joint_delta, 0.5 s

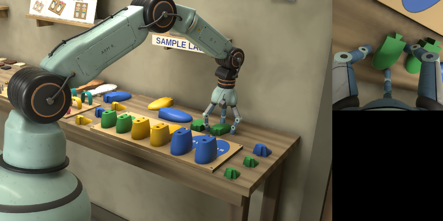R joints 18 47 66 5 58 -102, 575 -186 15, -1 2 -100, 14 99 2, 80, tips 0 -48 147, 42 24 146, -42 24 146. Torso joints 205. Base. Camera -596 -747 552, 77 53 -35, 57 -82 3

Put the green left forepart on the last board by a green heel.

R500503500502499498480t500510500i489494500m510494500 B500500500
